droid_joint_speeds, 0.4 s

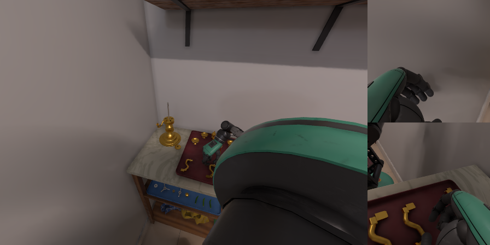R joints -24 48 29 87 91 -93 -83, 249 -471 37, -19 8 -98, 43 90 0, 10, tips 18 29 106, 18 65 108, 6 44 74, -10 40 66, -22 39 60. L joints -41 12 0 132 3 -55 6, 268 230 -13, -3 4 -100, -100 5 3, 39, tips 15 -20 124, 21 -74 125, 4 -74 126, -12 -75 122, -28 -76 109. Torso joints 376. Base. Head -46 34. Camera 71 -64 602, 57 -59 -57, -72 -70 1

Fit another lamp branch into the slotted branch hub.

[-0.06, -0.06, 0.01, 0.04, -0.03, 0.04, -0.03, 0.89, 0.000, 0.000, 0.000, 0.000, 0.000, 0.000, 0.000, 0.000, 0.000, 0.000, 0.000, 0.000, 0.000, 0.000, 0.000, 0.00, 0.00, 0.00, 0.00, 0.00, 0.00, 0.00, 0.59, 0.000, 0.000, 0.000, 0.000, 0.000, 0.000, 0.000, 0.000, 0.000, 0.000, 0.000, 0.000, 0.000, 0.000, 0.000, 0.000, 0.000, 0.000, 0.000, 0.00, 0.00]
